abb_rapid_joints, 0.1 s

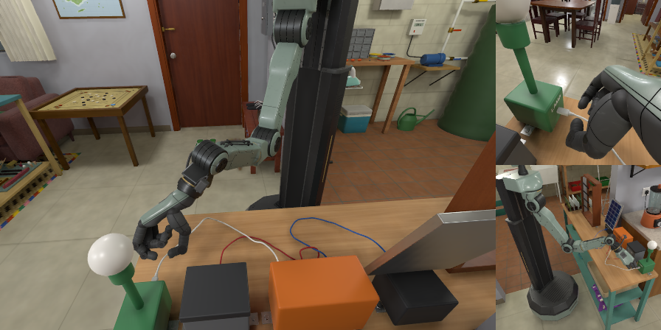R joints -19 25 90 -16 -71 66, 762 204 81, 31 42 -85, 79 -61 -1, 10, tips 22 36 128, 23 77 130, 8 52 89, -14 49 80. Torso joints 560. Base. Camera 837 583 557, -57 -62 -55, -73 68 -1
MoveAbsJ [-18.6,24.5,90.0,-16.0,-70.5,66.1], vmax, fine, tool0;
g_MoveTo 10.0;
Set_thumb [22.3,35.7,128.3];
Set_index [23.3,77.4,130.4];
Set_middle [8.3,52.2,89.5];
Set_ring [-13.5,48.7,79.9];
Set_torso [560.2];
Set_base [0.0,0.0,0.0];

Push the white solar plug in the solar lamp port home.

MoveAbsJ [-18.7,27.4,85.2,-18.0,-70.2,66.3], vmax, fine, tool0;
g_MoveTo 10.3;
Set_thumb [22.3,35.8,128.3];
Set_index [23.2,77.8,130.2];
Set_middle [8.3,52.2,89.6];
Set_ring [-13.5,48.6,79.6];
